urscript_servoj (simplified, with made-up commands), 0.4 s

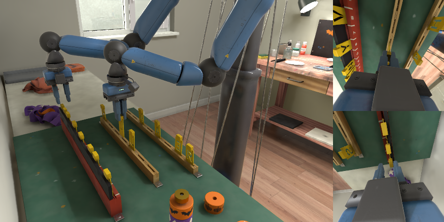R joints 5 32 70 0 -104 -95, 616 -266 148, -2 0 -100, 100 0 -2, 29. L joints -31 18 90 0 -108 -59, 477 -22 136, 0 0 -100, -100 0 0, 11. Torso joints 812. Base. Camera 773 703 515, -51 -75 -42, -83 56 1
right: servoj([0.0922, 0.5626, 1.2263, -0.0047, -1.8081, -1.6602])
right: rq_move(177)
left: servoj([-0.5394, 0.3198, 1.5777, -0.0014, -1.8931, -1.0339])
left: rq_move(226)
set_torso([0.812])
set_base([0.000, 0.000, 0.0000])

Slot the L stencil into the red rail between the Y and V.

right: servoj([0.0530, 0.3196, 1.6251, -0.0015, -1.9443, -1.6217])
left: servoj([-0.4874, 0.5505, 1.3321, -0.0014, -1.8802, -1.0856])
left: rq_move(255)
